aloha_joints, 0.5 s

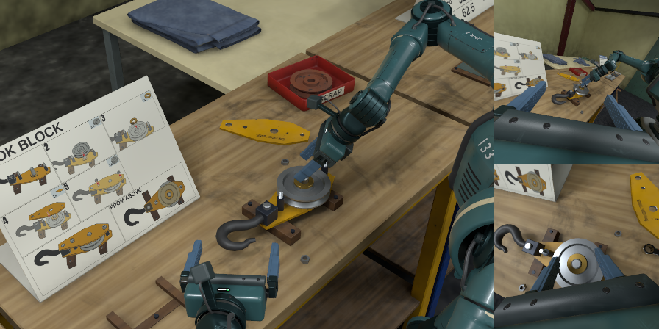R joints 93 40 -105 123 -131 71 82, 472 -106 104, 57 10 -82, 18 -98 1, 67. L joints 14 47 18 95 -53 86 -55, 438 320 260, 28 -96 -7, -95 -29 7, 110. Torso joints 413. Base. Camera 141 946 996, 31 -71 -63, -91 -40 0
[0.252, 0.825, 0.311, 1.659, -0.919, 1.503, -0.951, 1.00, 1.626, 0.706, -1.828, 2.154, -2.286, 1.234, 1.439, 0.61, 0.413, 0.000, 0.000, 0.000]

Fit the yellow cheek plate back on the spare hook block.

[0.247, 0.822, 0.312, 1.658, -0.920, 1.504, -0.957, 1.00, 1.613, 0.898, -1.854, 1.994, -2.266, 1.001, 1.168, 1.00, 0.416, 0.000, 0.000, 0.000]
